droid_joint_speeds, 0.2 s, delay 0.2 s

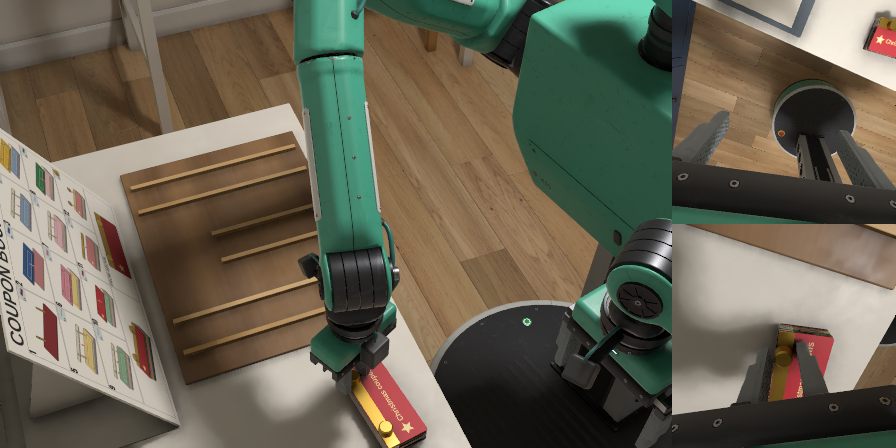R joints 126 1 -135 97 -49 51 142, 540 17 41, -1 -1 -100, -97 -25 1, 27. L joints 111 63 -79 127 -64 107 -111, 401 280 233, 0 0 -100, 0 -100 0, 110. Torso joints 554. Base. Camera 905 539 1059, -36 -56 -75, -84 54 0

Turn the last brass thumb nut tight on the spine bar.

[-0.25, 0.20, 0.36, -0.02, -0.35, 0.34, -1.94, 0.76, 0.00, 0.01, 0.00, 0.01, 0.00, 0.00, -0.01, 0.00, -0.001, 0.000, 0.000, 0.00]
